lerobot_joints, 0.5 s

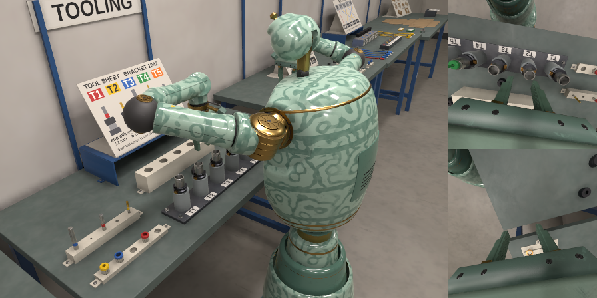R joints 115 89 -85 113 -134 139 -114, 371 -459 1069, 1 1 -100, 100 -5 1, 54. L joints 121 44 -101 130 137 -100 109, 368 154 1023, -1 -2 -100, 7 100 -2, 38. Torso joints 289. Base. Camera -358 976 1602, 53 -69 -48, -80 -59 -4
{"right_j1.pos": 115.1, "right_j2.pos": 88.8, "right_j3.pos": -85.0, "right_j4.pos": 113.2, "right_j5.pos": -134.0, "right_j6.pos": 138.6, "right_j7.pos": -114.4, "right_grip.pos": 50, "left_j1.pos": 121.4, "left_j2.pos": 44.5, "left_j3.pos": -100.7, "left_j4.pos": 129.6, "left_j5.pos": 136.5, "left_j6.pos": -99.8, "left_j7.pos": 109.5, "left_grip.pos": 35, "t1.pos": 288.9, "forward.pos": 0.0, "left.pos": 0.0, "turn_left.pos": 0.0}

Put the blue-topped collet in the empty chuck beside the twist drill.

{"right_j1.pos": 115.0, "right_j2.pos": 88.8, "right_j3.pos": -85.0, "right_j4.pos": 113.3, "right_j5.pos": -134.1, "right_j6.pos": 138.6, "right_j7.pos": -114.4, "right_grip.pos": 50, "left_j1.pos": 118.2, "left_j2.pos": 69.1, "left_j3.pos": -104.3, "left_j4.pos": 133.9, "left_j5.pos": 131.4, "left_j6.pos": -106.1, "left_j7.pos": 94.9, "left_grip.pos": 35, "t1.pos": 289.0, "forward.pos": -0.1, "left.pos": 0.0, "turn_left.pos": 0.0}
